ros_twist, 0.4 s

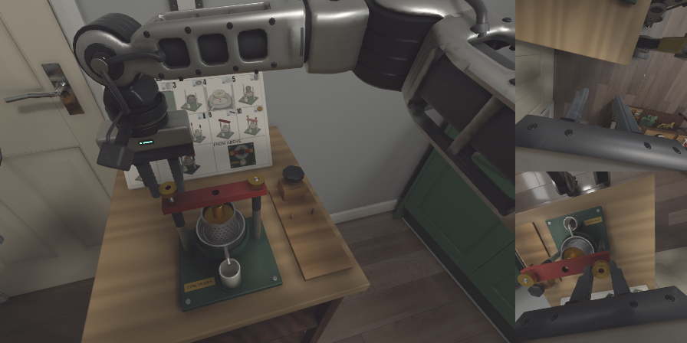R 430 47 1022, 0 -1 -100, 0 100 -1, 28. L 370 284 1017, 0 0 -100, -100 0 0, 44. Base. Camera 120 -21 1316, 71 -19 -68, -26 -97 0

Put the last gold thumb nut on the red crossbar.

right_twist: {linear: {x: 0.000, y: 0.002, z: -0.022}, angular: {x: 0.00, y: 0.00, z: 0.00}}
right_gripper: {position: 0.018}
left_twist: {linear: {x: 0.000, y: 0.000, z: 0.000}, angular: {x: 0.00, y: 0.00, z: 0.00}}
left_gripper: {position: 0.044}
cmd_vel: {linear: {x: 0.000, y: 0.000}, angular: {z: 0.000}}
